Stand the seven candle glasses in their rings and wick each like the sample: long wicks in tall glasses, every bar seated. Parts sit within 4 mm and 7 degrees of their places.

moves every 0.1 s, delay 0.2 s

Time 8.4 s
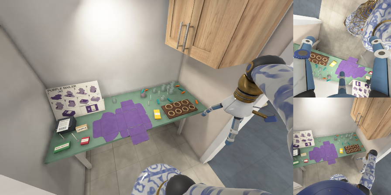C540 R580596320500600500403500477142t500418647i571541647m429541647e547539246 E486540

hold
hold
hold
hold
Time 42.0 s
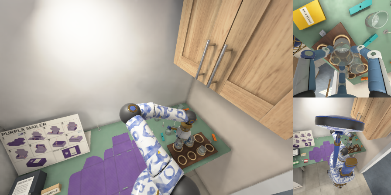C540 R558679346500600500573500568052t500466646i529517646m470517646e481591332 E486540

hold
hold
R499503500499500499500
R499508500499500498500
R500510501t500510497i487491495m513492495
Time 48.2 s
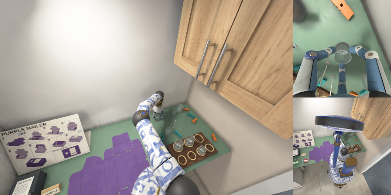C540 R524694416500600501573500568041t500472647i525515647m475514647e491614343 E486540

R500495500m514493494
R500488499
R502479498e497491498
R508467494e496486497
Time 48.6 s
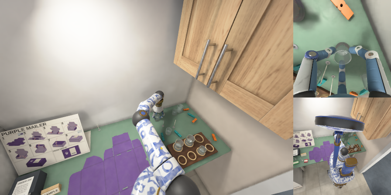C540 R524692415500600501573500568040t500473646i524514646m475514646e491613343 E486540

R517455488500499500500
R527453479500497500500
R538457470500496500500
R547467464499496499500e502474495
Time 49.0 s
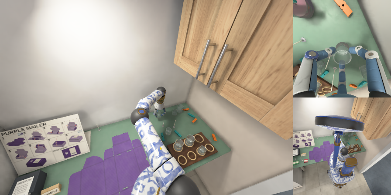C540 R529678412500600501572499569040t500473646i524514646m475514646e489603340 E486540

R553475460499496499500e507481499
R555484459499496500500e511485501
R556490457499496500500e517486504
R557494457499496499500e520488505
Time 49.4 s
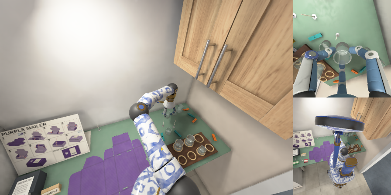C540 R548666397500600501568499573040t500473646i524514646m475514646e492594339 E486540

R557497457499495499500e524491507
R556500457499495500500e529493509
R557502457499495500500e533495510
R557504457499496499500e537495509
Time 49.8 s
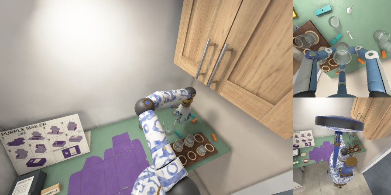C540 R572663379500600501563499578040t500473646i524514646m475514646e501589342 E486540

R556506457499496499500e541498509
R555510458500496499500e544502508
R554516458500496499500e547505507
R549525462499496500500e547511506
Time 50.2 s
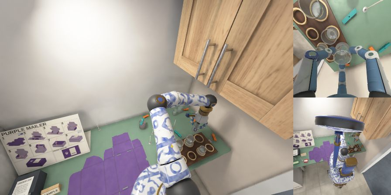C540 R595666361500600500558500581040t500473646i524514646m475514646e519588346 E486540

R541534469499496500500e541518506
R529536479
R515532488500499499500
R505522495
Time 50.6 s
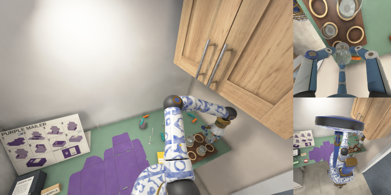C540 R614677346500600500553501585040t500473646i524514646m475514646e536594348 E486540

R501510499
hold
Ri487490494
hold
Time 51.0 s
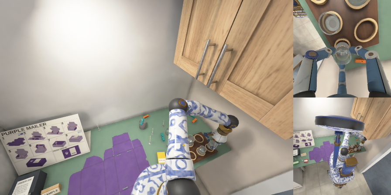C540 R616685344500600500553500585040t500473646i524514646m475514646e539597348 E486540

hold
R500503500500500499500
R499508500
R499511500500500499500
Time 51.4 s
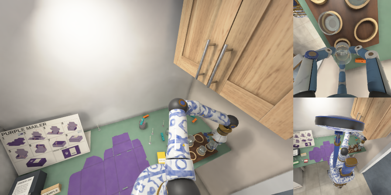C540 R616686344501600500553500585040t500473646i525514646m476515646e538597348 E486540

R500510500e500508502
R500509499i486492494m512492495e500509502
R500508500
hold
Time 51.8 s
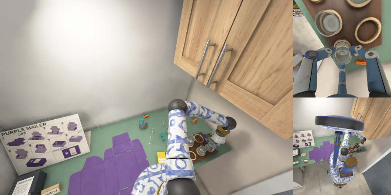C540 R616690344502600500553499585040t500473646i525514646m476514646e538600349 E486540

R500501500
hold
hold
Rt500506499i493495498m507496498
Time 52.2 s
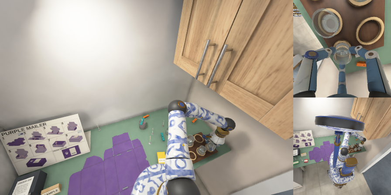C540 R616691344502600500553499585041t500472647i525514647m475514646e539601349 E486540

R500499500t500499500i500499500m501500500
Ri501500500m499500500
Rt500499500i501501500m499501500
Rt500499500i501501500m498501500
R500498500t500498500i502501500
R503490500t500491500i507504500m493504500
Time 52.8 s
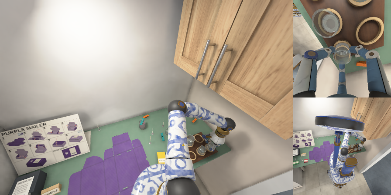C540 R616691344502600500553499585045t500470647i527516647m473516647e538601349 E486540

R508480501t500486500i511506500m489506500
R521474503501502500500
R533472505500503500500e527495494
R535479504500503500500e529500494
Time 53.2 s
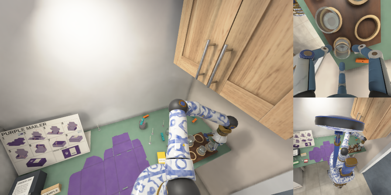C540 R620684345502600500554499584067t500458647i536520647m464520647e541597348 E486540

R528487503500502500500e525503495
R516494502
hold
hold
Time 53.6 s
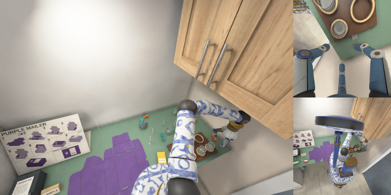C540 R632678346501600500556500583071t500456647i538522647m462522647e551598346 E486540

hold
R500500500
B502498507
B505496518
B509493532
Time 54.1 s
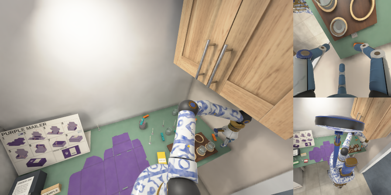C540 R632678346502600500556499583071t500456647i538522647m462522647e551598346 E486540

B512490545
B515487556
B518486565
B521485572
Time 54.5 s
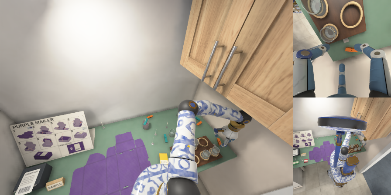C540 R632678346502600500556499583071t500456647i538522647m462522647e551598346 E486540

B522484577
B522483579
B522483578
B522483576
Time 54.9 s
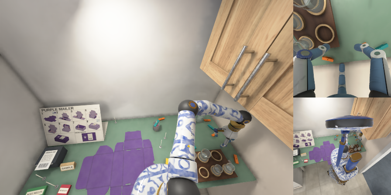C540 R632678346502600500556499583071t500456647i538522647m462522647e551598346 E486540

B520484571
B517486562
B515489552
B512491541
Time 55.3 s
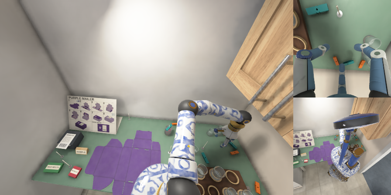C540 R632678346502600500556499583071t500456647i538522647m462522647e551598346 E486540

B508494529
B504496515
hold
hold
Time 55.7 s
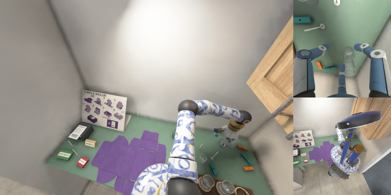C540 R632678346502600500556499583071t500456647i538522647m462522647e551598346 E486540

hold
hold
hold
E490503
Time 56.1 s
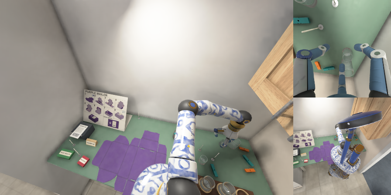C540 R632678346502600500556499583071t500456647i538522647m462522647e551598346 E486540

E465509
E431517
E400525
E382530
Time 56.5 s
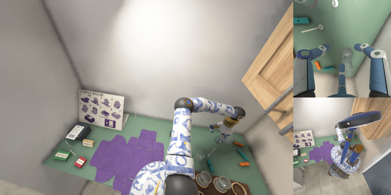C541 R618677361502600500547499588071t500456647i538522647m462522647e538597351 E480541

E382530
E402525
E436516
hold
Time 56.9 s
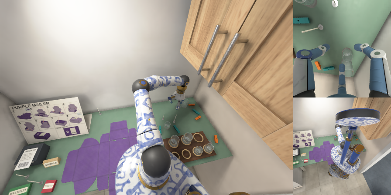C548 R544675402501600501501499600071t500456647i538522647m462522647e477595357 E453548

hold
hold
hold
hold
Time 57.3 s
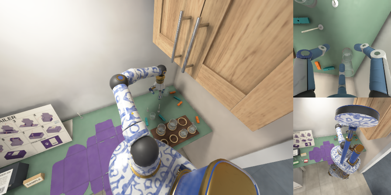C550 R524674407501600501490499599071t500456647i538522647m462522647e463594354 E446550

hold
R506500507500501500500
R514500515
R524500526500502500500
R531500534500503501500e545515517
